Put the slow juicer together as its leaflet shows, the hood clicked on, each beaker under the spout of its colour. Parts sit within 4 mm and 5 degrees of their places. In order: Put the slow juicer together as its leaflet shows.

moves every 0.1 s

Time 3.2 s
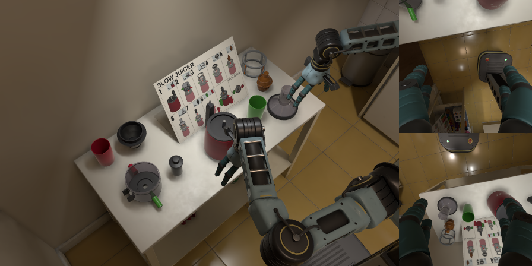C558 R594737438500600500414500449112t519434631i519566631m481566631r481434631e670670433 L534751373500600500586500551112t519566631i519434631m481434631r481566631e550693298

R502499499 L502499499
B503500501
B510502504
R501500501 B520504509
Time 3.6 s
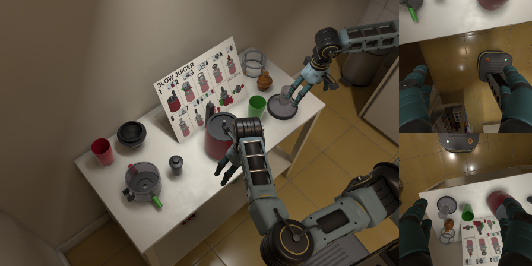C558 R593736439500600500414500448112t519434631i519566631m481566631r481434631e669670434 L532750374500600500586500552112t519566631i519434631m481434631r481566631e549693299

B530505513
B539506517
B546508520
B550510522
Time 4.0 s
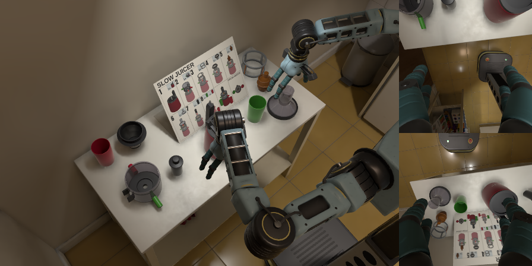C558 R576737449500600500417500444112t519434631i519566631m481566631r481434631e654670446 L519751380500600500583500556112t519566631i519434631m481434631r481566631e541693306

B553510523
B553510523
B552509522
R503499499 B548509521
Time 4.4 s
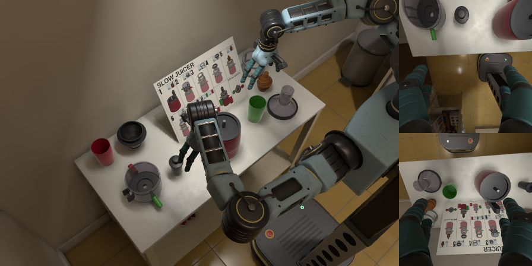C558 R553737460500600500421500439112t519434631i519566631m481566631r481434631e632670462 L502751387500600500579500561112t519566631i519434631m481434631r481566631e529693314

B543508519
B535506515
B527504511
B517503507
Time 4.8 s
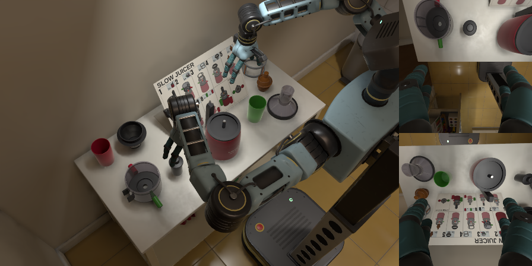C558 R539737465500600500424500435112t519434631i519566631m481566631r481434631e617670472 L490751391501600500576500565112t519566631i519434631m481434631r481566631e521692319

L504498498
hold
hold
hold
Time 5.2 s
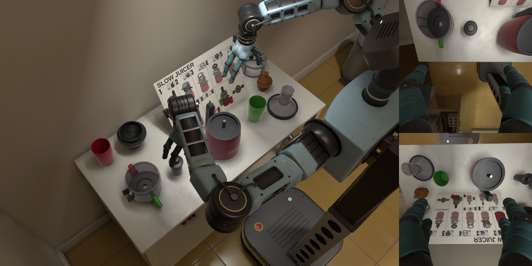C558 R540737465500600500424500435112t519434631i519566631m481566631r481434631e615669473 L491750390500600500576500565112t519566631i519434631m481434631r481566631e519692320

hold
hold
hold
hold
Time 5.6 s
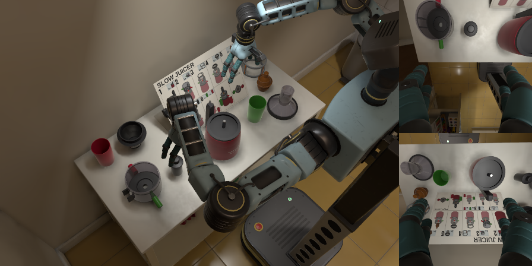C558 R539737466500600500424500435112t519434631i519566631m481566631r481434631e615670473 L490751391500600500576500565112t519566631i519434631m481434631r481566631e519693320

hold
hold
hold
hold
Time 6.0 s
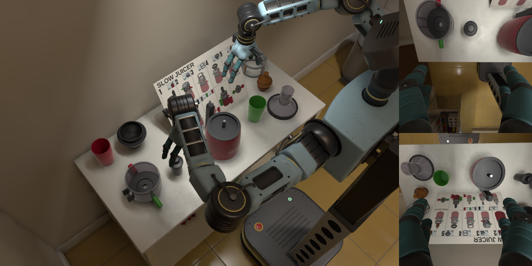C558 R539737465500600500424500435112t519434631i519566631m481566631r481434631e615670473 L490751391500600500576500565112t519566631i519434631m481434631r481566631e519693320

R511502505 L493507500t500494500i500506500m500506500r500494500
R522503511 L483515500t500488500i500512500m500512500r500488500
R536506520 L471526501t500488500i500512500m500512500r500488500
R545508527 L462534502t500489500i500511500m500511500r500489500
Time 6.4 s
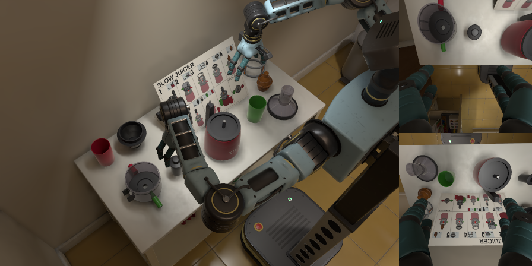C558 R546739470500600500424500435112t519434631i519566631m481566631r481434631e620668477 L483756391501600500576499565093t519554631i519445631m481445631r481555631e517699321

R552510531 L456540502t500489500i500511500m500511500r500489500
R555512532 L454544501t500497501i500505501m500505501r500495501
R556513532 L455546501t500484500i500525500m500525500r500475500
R557513532 L456547502t500497500i500504500m500504500r500497500
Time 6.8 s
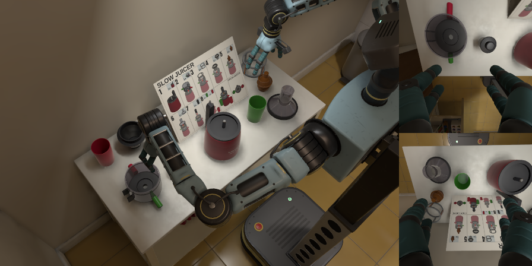C558 R562742480499600500424500435112t519434631i519566631m481566631r481434631e635664486 L469769391502600501576498565074t519545632i519455632m481455632r481545632e513721329

R556513531 L457548502t500499499r500499499
R556514532 L459549502i500493499m500493499
R555516532e549514521 L464549502
R555518532e553527525 L470547502
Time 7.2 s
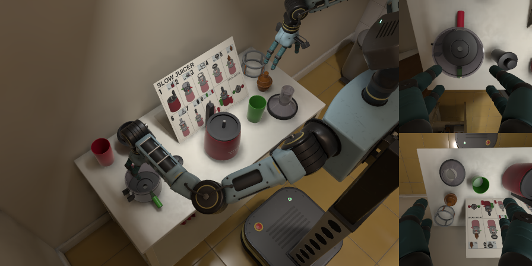C558 R580747490499600500424499435112t519434631i519566631m481566631r481434631e653665493 L455786392502600500576498565072t519544631i519456632m481456632r481543631e511731341

R555520531e555539526 L480539501
R554523531e555546522 L489528501r500501500
R550526528e550548516 L496515500
R543528524e542545510 L499506500
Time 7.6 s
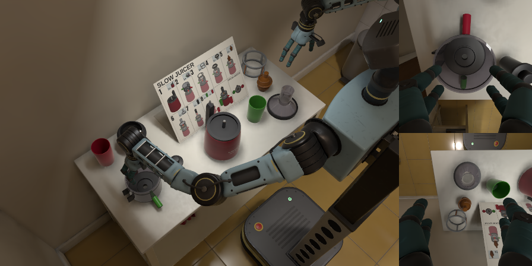C558 R597755501499600499424499435112t519434631i519566631m481566631r481434631e672680501 L449797392501600500576499565072t519544631i519456631m481456631r481544631e511735348

R531526517e528536506
R519522511
R509514505
hold
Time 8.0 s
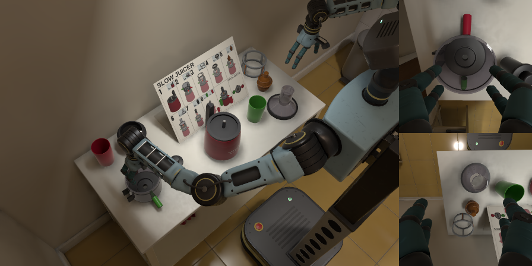C558 R605763506500600500424500435112t519434631i519566631m481566631r481434631e680689502 L449798392500600500576500565072t519544631i519456631m481456631r481544631e511736348

hold
hold
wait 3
R502499500 L502498499
hold
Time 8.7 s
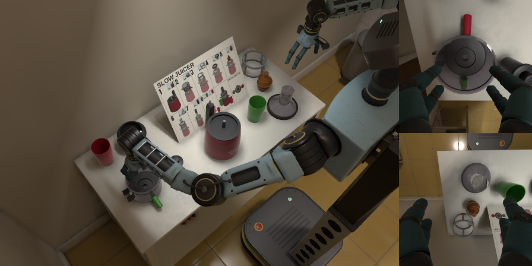C558 R605763506500600500424500435112t519434631i519566631m481566631r481434631e680689502 L449798392500600500576500565072t519544631i519456631m481456631r481544631e511736348

hold
hold
hold
L501507500
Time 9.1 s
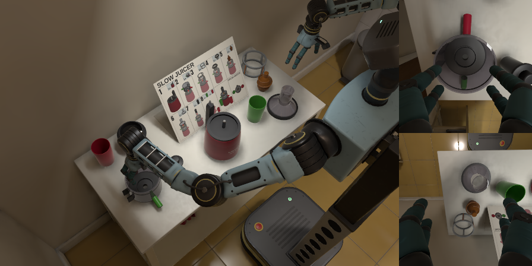C558 R606763506500600500424500435112t519434631i519566631m481566631r481434631e680689502 L449798392500600500576500565072t519544631i519456631m481456631r481544631e511736348

L501515500500499501500
L501522500
L501524499
L501525499
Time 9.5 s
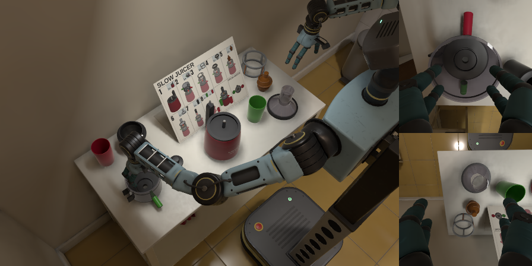C558 R605763506500600500424500435112t519434631i519566631m481566631r481434631e680689502 L449804392500600500576500566072t519544631i519456631m481456631r481544631e512738349

L501524499
L502521500
L502516500500500500500
L502510499
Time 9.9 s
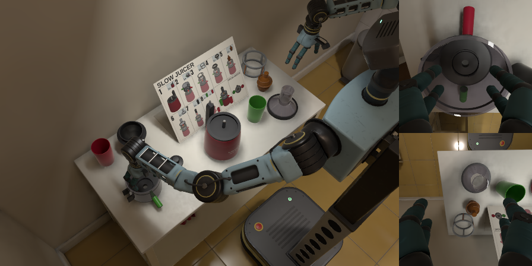C558 R605763506500600500424500435112t519434631i519566631m481566631r481434631e680689502 L449812392500600500575500566072t519544631i519456631m481456631r481544631e512740352

hold
hold
hold
L501500500t500506500i500494500m500494500r500507500
L501502500t500510500i500490500m500490500r500511500
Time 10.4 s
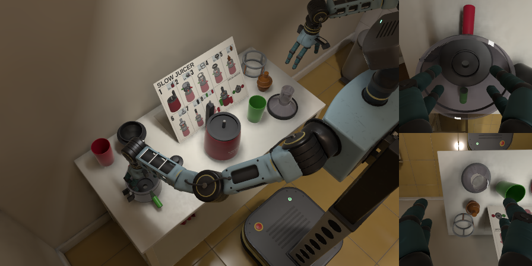C558 R606763506500600500424500435112t519434631i519566631m481566631r481434631e680689502 L449813392500600500576500566073t519544631i519456631m481456631r481544631e513740353

L501502500t500509500
Lm500493499
R501500499 Lt500506499i500494499m500492499r500506499
Lt500507499i500493499m500490499r500507499
Lt500508499i500491498m500489498r500508498
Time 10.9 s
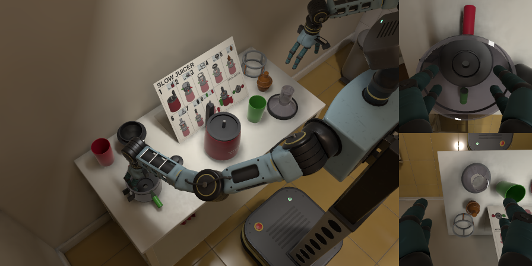C558 R606763506500600500424500435112t519434631i519566631m481566631r481434631e680689502 L449813392500600500576500565083t519550632i519451632m481452633r481550632e513740353

Lt500509498i500490498m500488497r500509498
L501500499t500509498m500487497
L501496499t500510497i500488497m500485496r500510497
L501485499i500487497m500484496r500511497
L502471500500501500500t500511497i500486496m500482495
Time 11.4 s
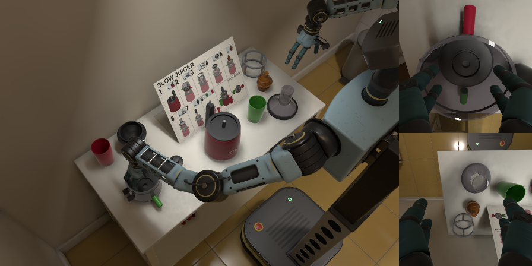C558 R605763506500600500424500435112t519434631i519566631m481566631r481434631e680689502 L449811392500600500576500566083t518550632i519451632m481452632r481550632e512740352

L507453502500506500500t500512497i500485496m500481495r500513496
L515442504500512500500t500513497i500484496m500480495
L525437508500522500500t501514496i500483495m500479494r500514496
L534438512500529500500t501515496i500482495m500478493r500515496e499481475
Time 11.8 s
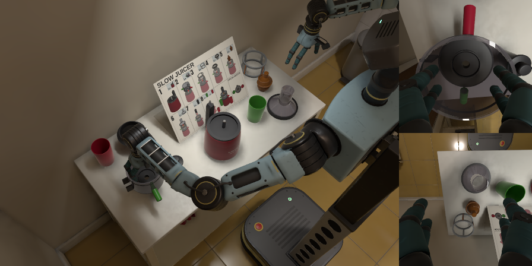C558 R605763506500600500424500435112t519434631i519566631m481566631r481434631e680689502 L454793394499600500585501552083t518550632i519451632m481452632r481550632e511734344

L543443516500534499500t501516496i500481495m500476493r500516496e500483479
L550450518500536499500i500480494m500475492r500517495e501485482
L555455520500537499500t501517495i500479494m500474492r500518495
L559460521500537499500t501518495i500478493m500473491r500519495
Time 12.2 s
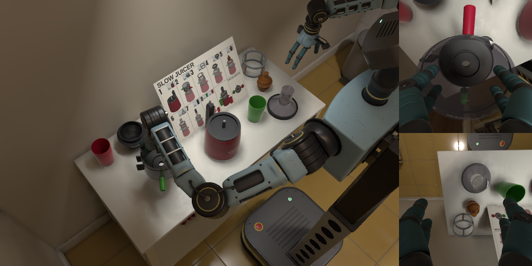C558 R605763506500600500424500435112t519434631i519566631m481566631r481434631e680689502 L470776401499600500599501513084t518551632i519451632m481452632r481550632e512728337

L562464522500537499500t501519495i500477493m500472491r500520495
L563468523500536499500t501519494i500476492m500470490r500521494
L564471524500536499500t501520494i500475492m500469490
L565473524500537499500t501521493i500474491m500468488r500522493e494499514
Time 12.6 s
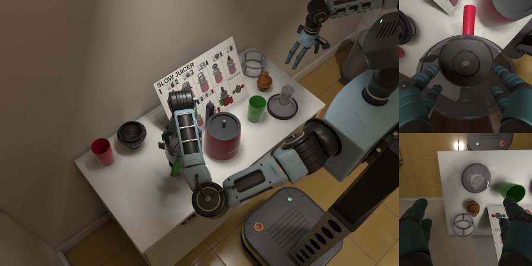C558 R606763506500600500424500435112t519434631i519566631m481566631r481434631e680689503 L491765409499600500596501471084t518551632i519451632m481452632r481550632e511726336

L565475524500537499500i500473491m500467488r500523493e492496518
L566477524500536499500t501522493i500472490m500466487r500523492e490492523
L565479524500531499500t501523492m500465486r500524491e489491528
L561481523500525499500t501524492i500470489m500464485r500525491e489490532
